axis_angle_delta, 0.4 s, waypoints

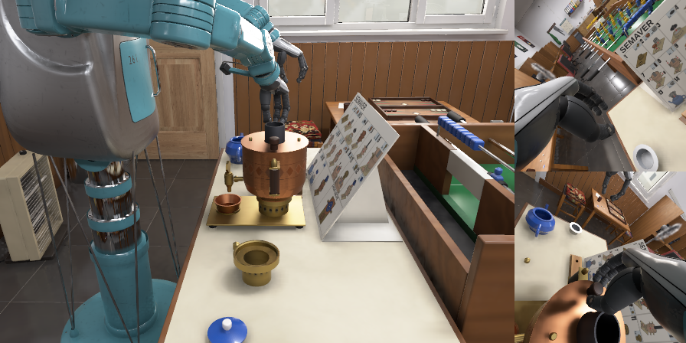R 473 -18 236, -1 -1 -100, 54 84 -1, 27, tips 15 26 124, 24 67 125, 6 68 125. L 534 336 284, 8 0 -100, -100 1 -8, 28, tips 16 -25 124, 24 -68 125, 6 -68 126. Base. Camera 471 -1015 529, -4 92 -40, 100 4 -1

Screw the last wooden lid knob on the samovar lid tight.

right position: 0.2 0.1 0.0; rotation: 0.02 0.00 1.00 33.3; gripper: 2.7; thumb: 0.0 0.0 0.0; index: 0.0 0.1 0.0; middle: 0.0 -0.1 0.0
left gripper: 2.7; thumb: 0.0 0.0 0.1; index: 0.0 0.1 0.0; middle: 0.0 0.0 0.0
base: 0.0 0.0 0.0
